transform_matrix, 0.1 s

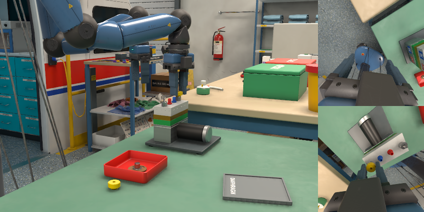R 535 -6 157, 0 0 -100, -82 -57 0, 28. L 414 170 178, 3 0 -100, 31 -95 1, 94. Base. Camera 386 -1166 347, 7 98 -20, 100 -7 0
right matrix: 0.572 -0.820 -0.001 0.535 -0.820 -0.572 -0.001 -0.006 0.000 0.001 -1.000 0.157; gripper: 0.028
left matrix: 0.951 0.308 0.026 0.414 0.308 -0.951 -0.002 0.170 0.024 0.010 -1.000 0.178; gripper: 0.094
base: 0.000 0.000 0.000

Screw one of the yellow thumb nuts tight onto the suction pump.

right matrix: 0.556 -0.831 -0.001 0.535 -0.831 -0.556 -0.001 -0.007 0.000 0.002 -1.000 0.157; gripper: 0.040
